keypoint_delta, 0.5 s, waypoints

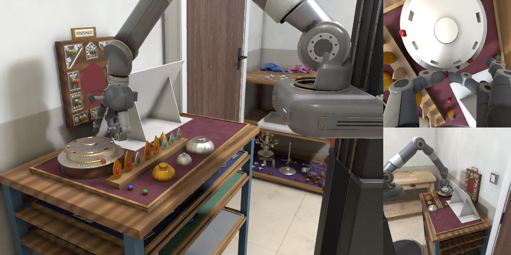R -249 397 1019, -13 99 -2, -58 -6 81, 7, tips 0 -18 158, 30 95 176, 0 12 160, -30 95 176. Base. Camera 486, 0 34 94, 100 0 0

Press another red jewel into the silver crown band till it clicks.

R501508501494500506503501494t500506497i500500500m500490495r500500500 B500500500
